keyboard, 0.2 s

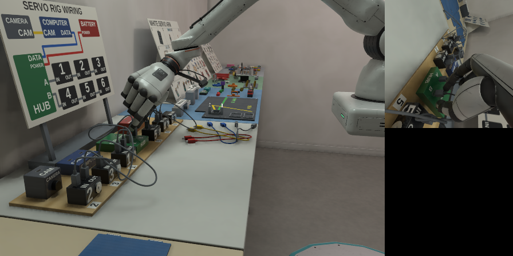R -174 267 975, -56 83 6, -21 -7 -98, 6, tips 29 46 177, 30 93 178, 8 53 98, -14 52 85, -30 52 79. Base. Camera 344, 0 28 96, 100 -1 0

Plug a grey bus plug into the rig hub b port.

> a2 r5 s3 l3
